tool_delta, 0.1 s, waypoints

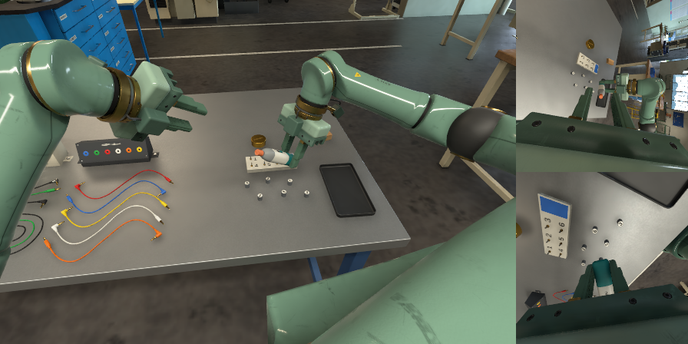R 72 423 504, -28 95 -12, 61 8 -79, 27. L -119 250 412, 52 60 61, 71 -70 9, 34. Camera 541, -1 68 73, 100 1 0

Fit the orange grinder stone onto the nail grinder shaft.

R531511497499512477473 L507501481500500500500
